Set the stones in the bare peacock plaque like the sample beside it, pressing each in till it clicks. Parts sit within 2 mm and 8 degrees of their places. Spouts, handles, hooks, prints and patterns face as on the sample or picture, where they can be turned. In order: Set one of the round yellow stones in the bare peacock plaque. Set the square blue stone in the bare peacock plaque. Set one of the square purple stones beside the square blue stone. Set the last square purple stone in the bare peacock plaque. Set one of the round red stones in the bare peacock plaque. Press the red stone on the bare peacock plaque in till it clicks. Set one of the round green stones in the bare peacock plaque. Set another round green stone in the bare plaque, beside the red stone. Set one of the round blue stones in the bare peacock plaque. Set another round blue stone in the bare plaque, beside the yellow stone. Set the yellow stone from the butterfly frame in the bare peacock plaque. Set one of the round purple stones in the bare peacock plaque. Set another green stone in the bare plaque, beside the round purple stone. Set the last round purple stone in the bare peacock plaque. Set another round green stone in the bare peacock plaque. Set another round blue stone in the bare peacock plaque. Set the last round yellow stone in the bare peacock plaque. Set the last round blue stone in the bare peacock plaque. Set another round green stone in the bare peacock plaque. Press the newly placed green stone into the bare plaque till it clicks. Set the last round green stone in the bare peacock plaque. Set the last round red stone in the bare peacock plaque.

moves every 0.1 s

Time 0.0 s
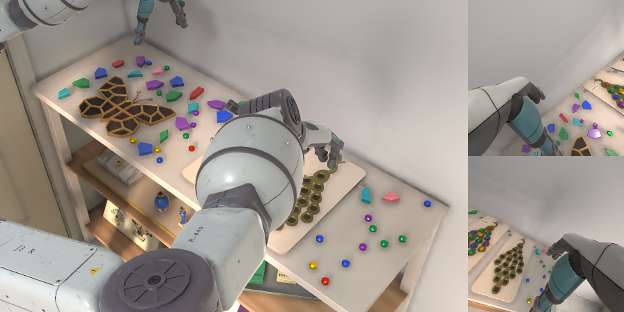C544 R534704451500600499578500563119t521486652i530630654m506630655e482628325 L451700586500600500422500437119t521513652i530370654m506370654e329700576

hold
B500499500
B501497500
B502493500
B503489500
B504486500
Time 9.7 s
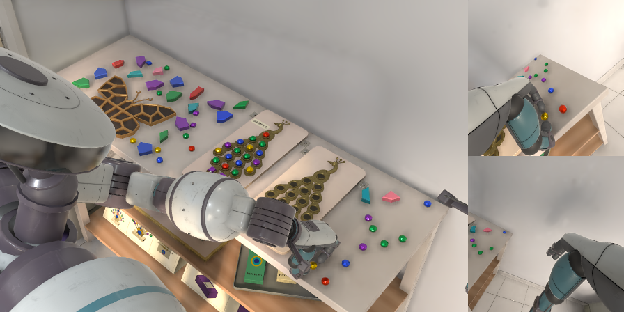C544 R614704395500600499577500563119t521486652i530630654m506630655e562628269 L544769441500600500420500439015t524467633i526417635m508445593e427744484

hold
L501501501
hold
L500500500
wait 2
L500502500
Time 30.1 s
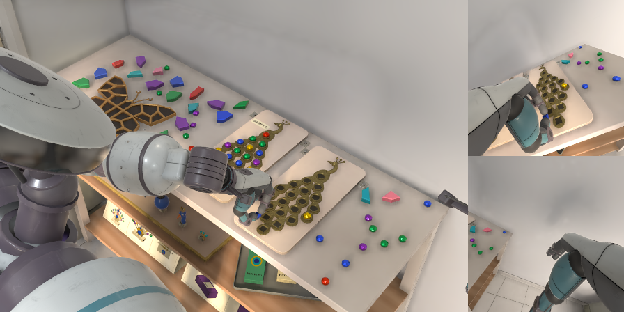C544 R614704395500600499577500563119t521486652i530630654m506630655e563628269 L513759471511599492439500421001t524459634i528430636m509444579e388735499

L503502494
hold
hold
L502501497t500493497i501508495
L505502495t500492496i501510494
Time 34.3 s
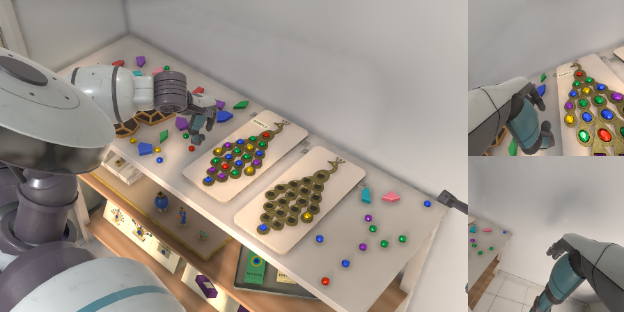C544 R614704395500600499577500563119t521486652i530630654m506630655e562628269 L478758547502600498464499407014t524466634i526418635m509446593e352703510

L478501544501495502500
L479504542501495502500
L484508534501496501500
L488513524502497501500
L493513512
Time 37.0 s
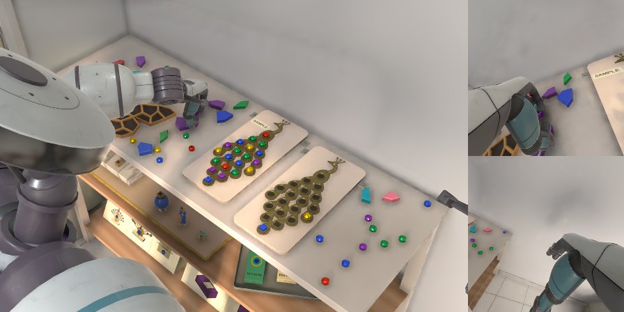C544 R614704395500600499577500563119t521486652i530630654m506630655e563628269 L473765574504599511471512405014t524466633i526418635m509446593e352704510

L509503502t501502502
L506502501
L503500501
L501499500
L500497498499499501500
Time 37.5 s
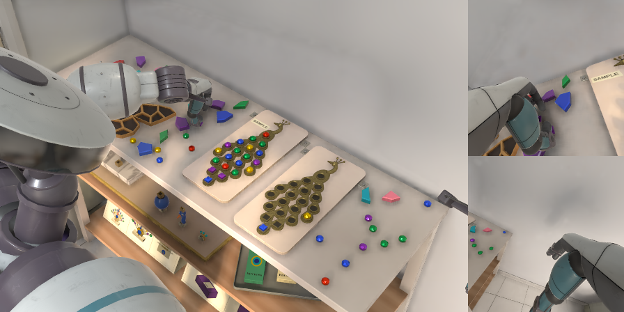C544 R614704395500600499577500563119t521486652i530630654m506630655e563628269 L475765575504599511471512405015t525467634i526418635m509446593e354706510

L499496495498500501500
L497497489495500501500t500499499
L494499485493500502500
L495499488493500502500
L497499492495500502500
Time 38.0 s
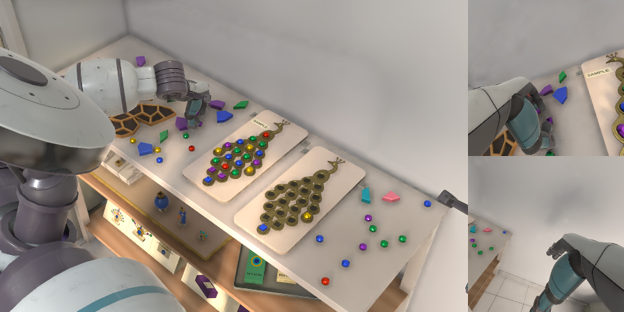C544 R614704395500600499577500563119t521486652i530630654m506630655e562628269 L473764569501600502471502404015t525467634i526418635m509446593e353704511

L499500496
hold
hold
hold
L500504500
L501509500499499500500
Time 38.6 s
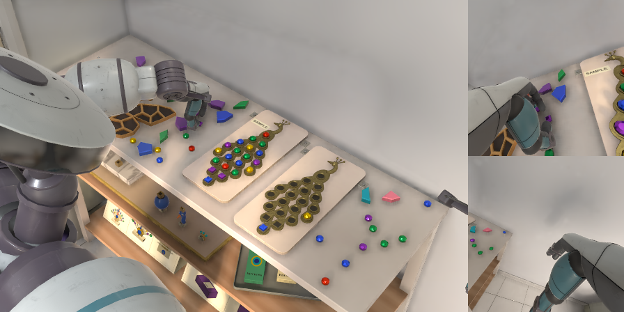C544 R614704395500600499577500563119t521486652i530630654m506630655e562628269 L473765568500600500471500404014t525467634i526418635m509446593e354704511

L501512500
L501511501500499500500
L500508501
L500505500
hold
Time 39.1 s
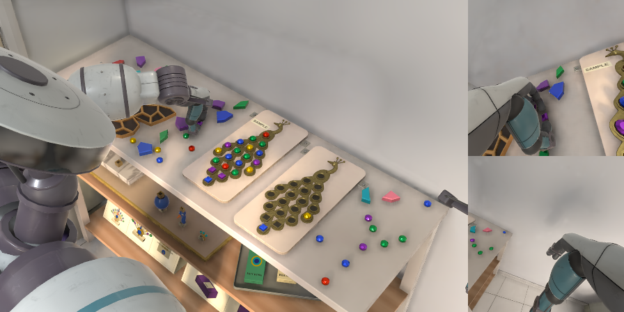C544 R614704395500600499577500563119t521486652i530630654m506630655e562628269 L474769568500600500472500404014t525467634i526418635m509446593e355706510

Lt499499500
Li499499501
hold
Lt500499500i500501501
L500498499t500495500i500504501
L500495499
L501495500i501505500
L501496500i501505500
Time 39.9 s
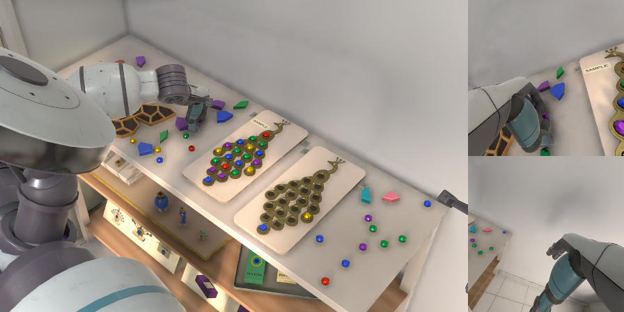C544 R614704395500600499577500563119t521486652i530630654m506630655e563628269 L474768568500600500472500404007t524462634i526422636m509446593e355706510

Lt500499500i501505500
L500500500t500498500i500505500
Lt500497500i500505500
L500502500t500496500i500505500
Lt500496500i501505500
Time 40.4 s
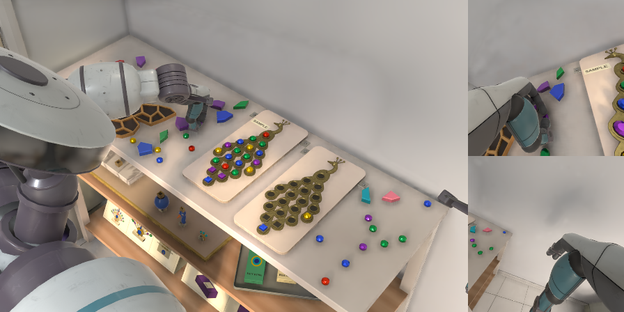C544 R614704395500600499577500563119t521486652i530630654m506630655e562628269 L474767568500600500472500404001t524459634i527429636m509446593e355706510

Lt500500499i500501499
Lt501498498i501503498m500500499
Lt501496497i501504497m500500497
Lt501494497i501505497m500501496
L500496500m500500496
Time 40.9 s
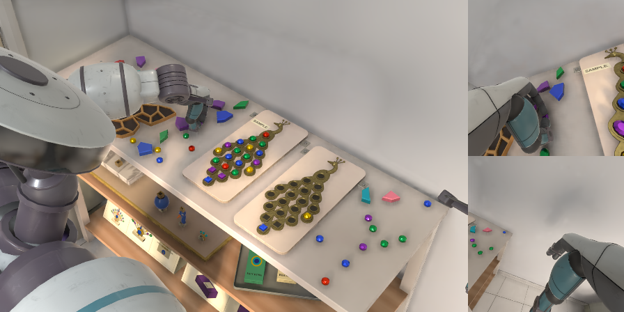C544 R614704395500600499577500563119t521486652i530630654m506630655e562628269 L474768568500600500472500404001t524459633i527430636m509446590e355706510

L500492500t501493497i501506497m500500496e499493503
L500485499m500500496
L501481497m500500496
L505480490500501500500
L510483482500502500500m500500496
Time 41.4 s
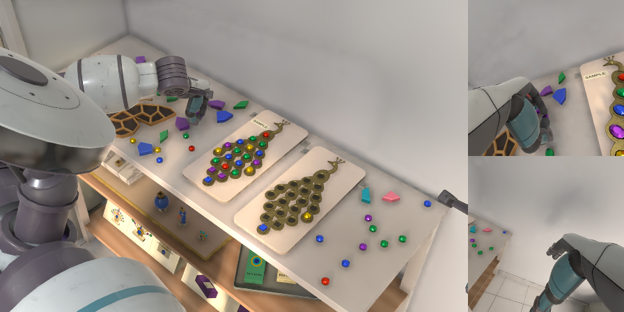C544 R614704395500600499577500563119t521486652i530630654m506630655e562628269 L475760566500600500472500404001t524459633i527430636m509446584e354703511

L516489471500504500500
L521495462500505500500m500500497
L523499456500505500500m500499498
L524500454499505500500e516513499
L525501453499505501500e518513500
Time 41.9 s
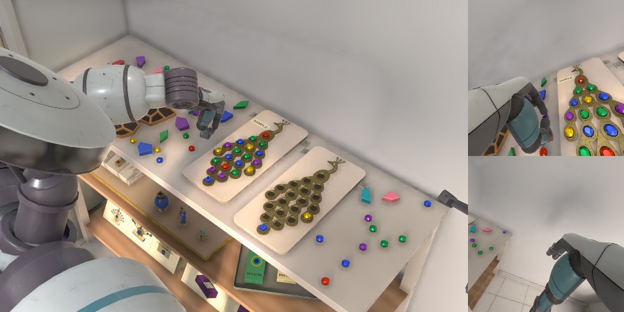C544 R614704395500600499577501563119t521486652i530630654m506630655e563628269 L485757545500600500464500407001t524459633i527430636m509445580e360708511

L526500453500506500500m500499499
L525500454500506500500
L525499454499506500500
L525500453499506500500
L525500453500505500500e528517496
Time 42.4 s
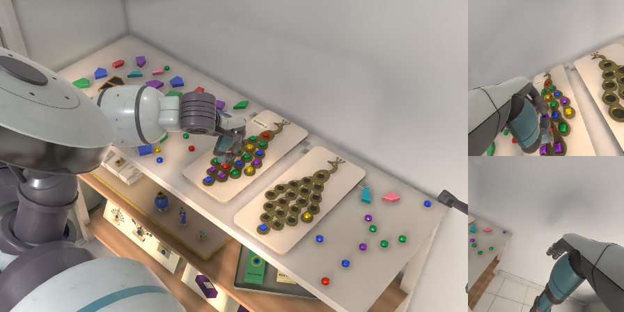C544 R614704395500600499577501563119t521486652i530630654m506630655e563628269 L499757520500600500454500411001t524459633i527430636m509444579e372718509

L525500454500505500500e530516496
L525500454500506500500e532517494
L525501453499506501500e533519492
L525499453499506500500e535517491
L525500454500505500500e535517490
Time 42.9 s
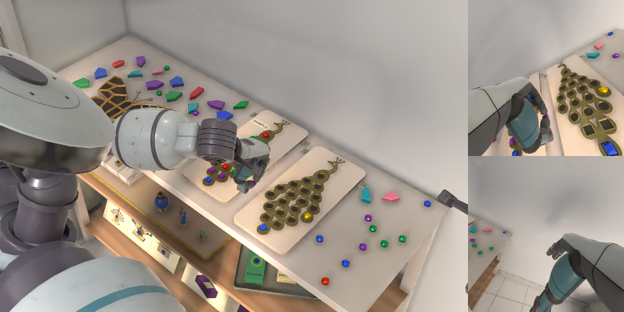C544 R614704395500600499577500563119t521486652i530630654m506630655e563628269 L512757494500600500445500417001t524459633i527430636m509444579e389727505

L524502455500505500500e535516489
L522504459499505500500e531514489
L518506466499504500500
L513506476500503500500
L508504485500502500500
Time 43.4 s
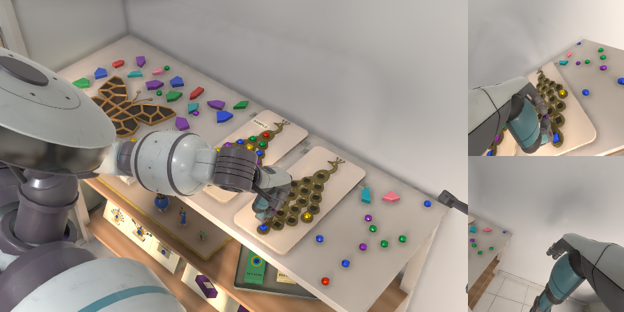C544 R614705395500600499577501563119t521486652i530630654m506630655e563628269 L523759474500600500439500421001t524459633i527430636m509444579e404735499

L503502494
L500501498
hold
hold
L503501498i501507496
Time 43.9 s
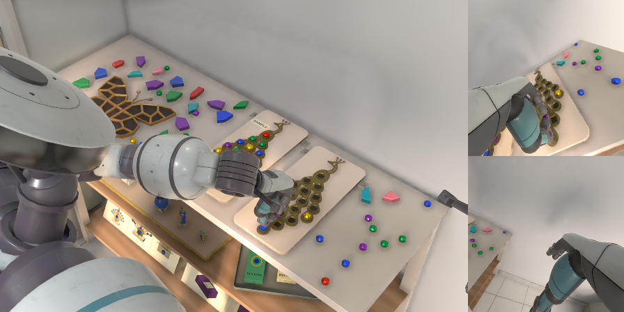C544 R614704395500600499577500563119t521486652i530630654m506630655e562628269 L523759472500600500438500422001t524459633i527430636m509444579e405735498

L505503496t501491497i501509496
L505505496t501491496
L504506497i502509495
L503506498
L501506499
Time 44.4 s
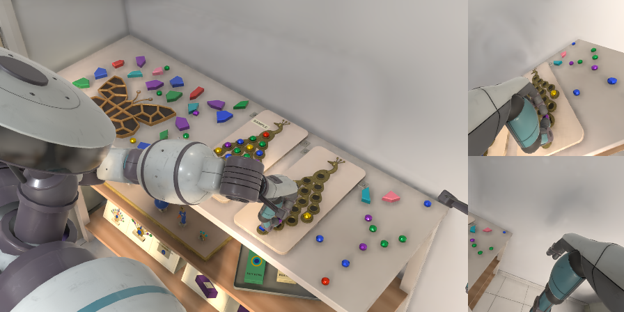C544 R614704395500600499577500563119t521486652i530630654m506630655e563628269 L526762470500600500438500422001t524459634i528430636m509444579e407737497

L500506500
L500506500
L500506500
L500506499
L500507499
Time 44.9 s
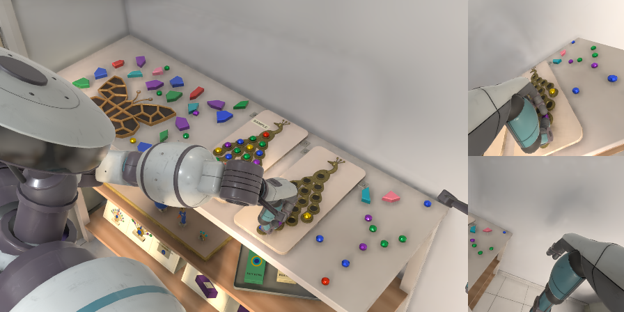C544 R614704395500600499577500563119t521486652i530630654m506630655e563628269 L526765471500600500438500421001t524459633i528430635m509444579e407738496

L500508499
L500509499e498499501
Le498499501
L500509499
L500508499
hold
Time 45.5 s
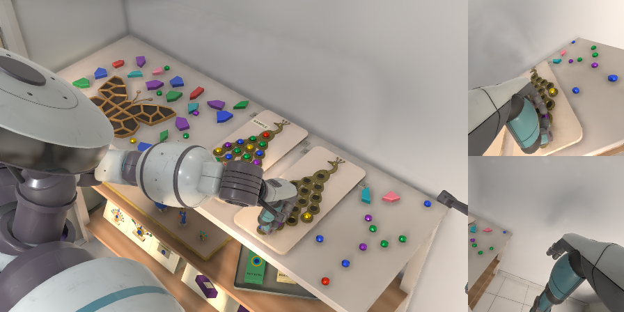C544 R613704394500600499577500563119t521486652i530630654m506630655e563628269 L526765471501600500438500421002t524459632i528430635m509444579e406737497

hold
L500504499t501495499i501505499
L500500499t500499500i500501500
L500491499t500501500i500499500
L499483501
L495480509t500502500i500498500m500500501
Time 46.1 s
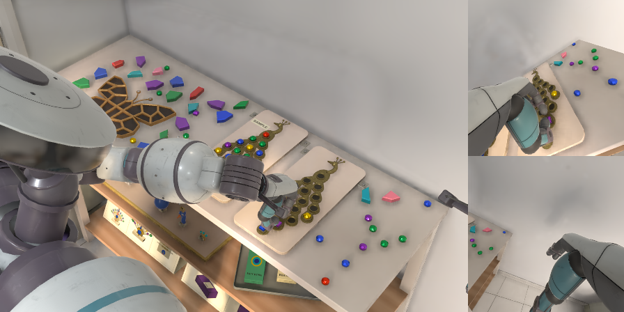C544 R614704395500600499577500563119t521486652i530630654m506630655e563628269 L525760471500600500438500422002t524460633i528429635m509444579e407736497

L490486519500499500500t500505500i499492500m500501506
L483493531500498500500t500509502i498489500m500500507e477487514
L479498541500497500500t500507501m500500507e468484516
L477500545500497500500t500503500m500500507e463483514
L476500546500497500500m500501506e463482512
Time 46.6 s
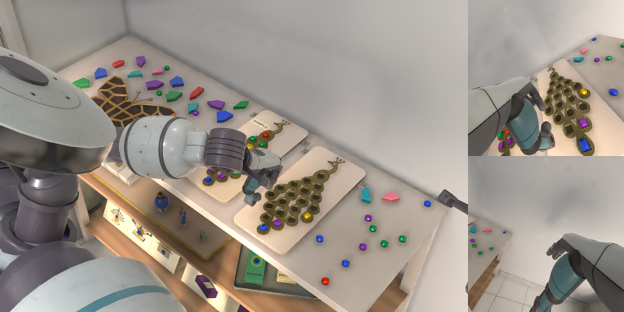C544 R614704395500600499577500563119t521486652i530630654m506630655e562628269 L515757491500600500441500419015t524467633i526418635m509445589e394729504

L475501545500497500500m500501505e463482510
L476500545500497500500e465482509
L477500546500497500500m500500501e467481508
L476501546500497500500e468480507
L476500546500497500500e470480506
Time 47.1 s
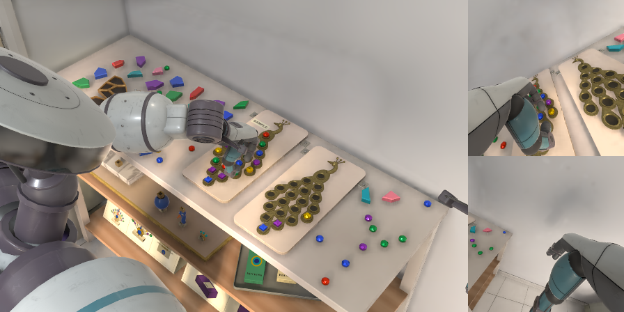C544 R614704395500600499577500563119t521486652i530630654m506630655e562628269 L503757516500600500446500416014t524467633i526418635m509446593e376719509

L476500546500497500500e472481505
L476501545500497500500e473481504
L476500546501497500500e475481503
L476500546501497500500e477481502
L476501546500497500500e479482502
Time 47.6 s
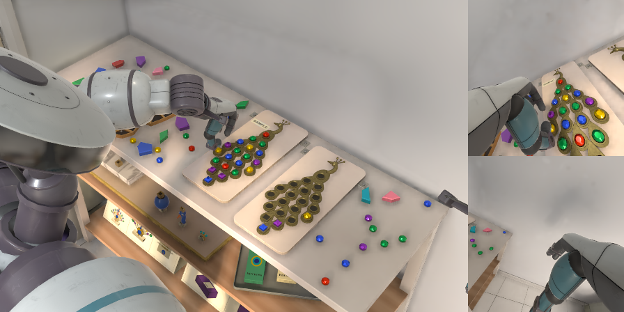C544 R614704395500600499577500563119t521486652i530630654m506630655e562628269 L490757541500600500451500413014t524467633i526418635m509446593e362709511

L476501546500497500500e482483502
L476501546500496500500e484485501
L476500546e486485501
L476500545501497500500e488487501
L477501545501497500500e490489501
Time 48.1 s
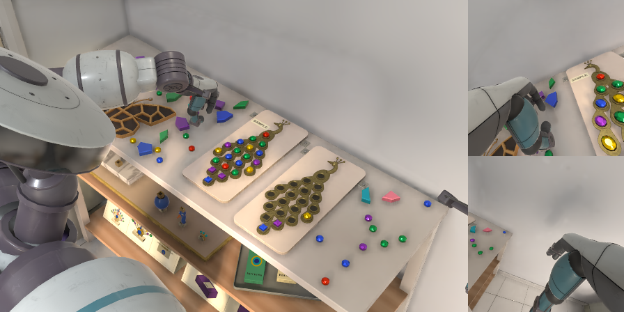C544 R614705395500600499577500563119t521486652i530630654m506630655e563628269 L477758566500600499456499410014t524467633i526418635m509446593e354700512

L478503543501497499500
L482508535501497499500
L487513524500498500500
L494513513
L498509504
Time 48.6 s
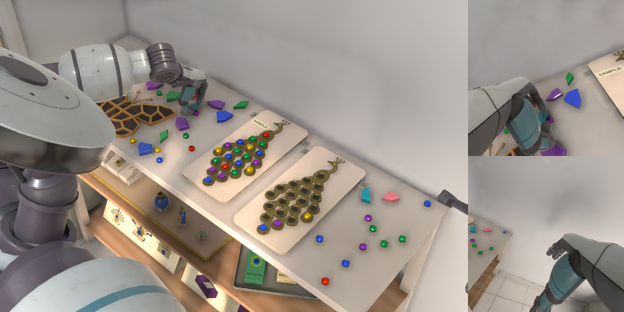C544 R614704395500600499577500563119t521486652i530630654m506630655e562628269 L470763580500600499459499409015t524467633i526418635m509446593e352699512

L500505500
L500502499
hold
hold
L501500503502500499500
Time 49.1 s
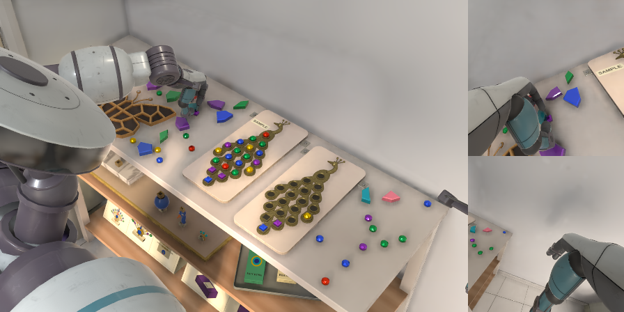C544 R614704395500600499577500563119t521486652i530630654m506630655e562628269 L470763580500600500459500409015t524467633i526418635m509446593e352699512

L503500506504499499500
L505500509505499498500
L506501511506499497500
L504503510506499497500
L503504507505499498500
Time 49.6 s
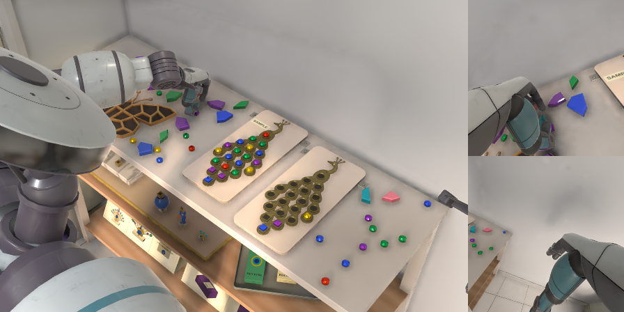C544 R614704395500600499577500563119t521486652i530630654m506630655e563628269 L473764585504599510461510409015t524467633i526418635m509446593e353702511

L502505504
L501505501
hold
Lt501500501
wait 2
L501502499
L503502497
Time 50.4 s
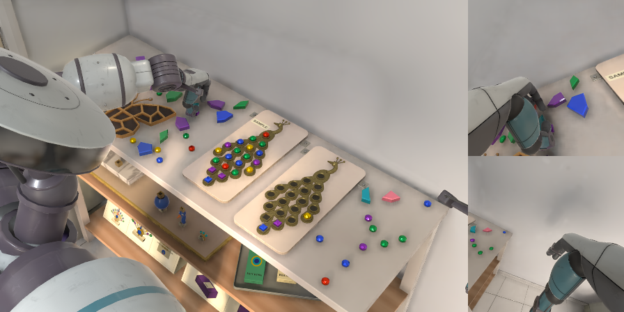C544 R614704395500600499577500563119t521486652i530630654m506630655e562628269 L473765586505599511461512409014t524466633i526418635m509446593e354703511

L505502493
L506502491
L507502489
L507502489t500501501
L506502489
